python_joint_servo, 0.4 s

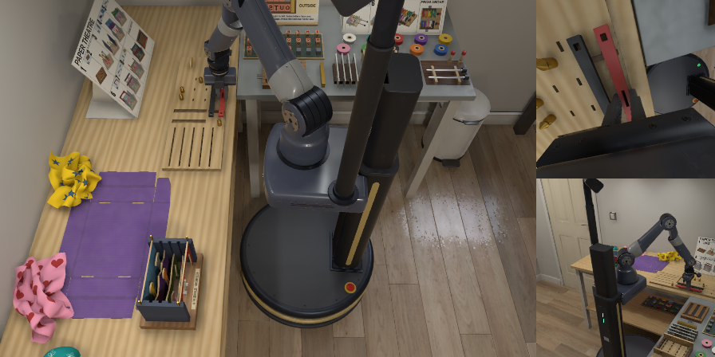R joints 47 58 90 0 33 -141, 362 -329 32, -1 0 -100, -100 -7 1, 17. Torso joints 579. Base. Camera 104 876 1293, 4 -56 -83, -100 -7 0
arm.servo_j([0.827, 1.007, 1.564, -0.005, 0.578, -2.459])
arm.gripper.move(0.017)
torso.move(0.579)
base.move(0.000, 0.000, 0.000)

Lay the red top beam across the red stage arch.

arm.servo_j([0.796, 0.914, 1.631, -0.004, 0.603, -2.429])
arm.gripper.move(0.000)
